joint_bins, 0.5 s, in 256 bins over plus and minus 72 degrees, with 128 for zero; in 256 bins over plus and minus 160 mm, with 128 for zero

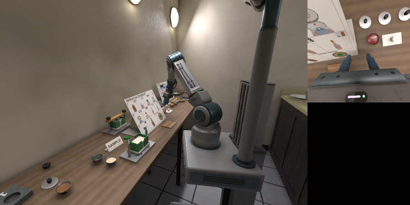R joints 47 42 -33 89 43 51 -75, 313 -551 139, 24 -11 -96, -40 -92 0, 48. Torso joints 564. Base. Camera 226 736 516, 15 -95 -27, -99 -15 -1

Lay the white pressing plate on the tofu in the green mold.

143 153 126 96 139 129 152 110 128 128 128 128
